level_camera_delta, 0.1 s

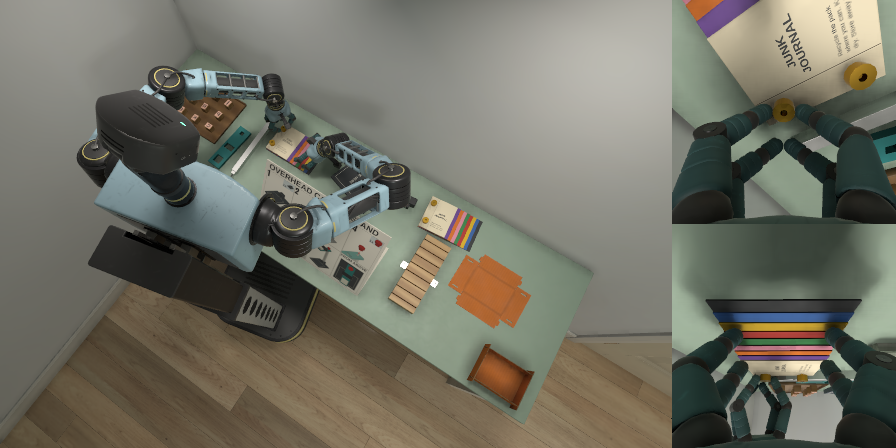R -125 1219 648, -48 82 32, -54 0 -84, 76, tips 19 -46 131, 19 46 131, -19 46 131, -19 -46 131. L -225 1213 766, -4 100 7, -88 0 -47, 20, tips 19 18 131, 19 -19 131, -19 -8 127, -19 8 127. Base. Camera 2009, -2 95 30, 100 2 0

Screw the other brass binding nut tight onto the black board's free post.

R500506500500500500485t501501500i500496501m500501500r500500500 L493501492500432500504t500502500i500498500m500498500r500502500 B500500500
